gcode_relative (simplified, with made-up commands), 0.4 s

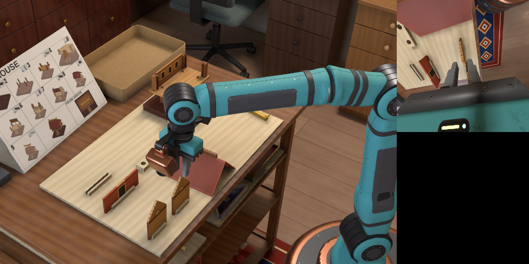R 499 420 1023, 0 0 -100, -100 0 0, 22. Base. Camera -159 1347 2116, 42 -64 -64, -83 -56 2

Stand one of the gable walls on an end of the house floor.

G91 G1 X-0.2 Y-0.4 Z-1.6 A-0.2 B-0.1 C0.0 S22.3
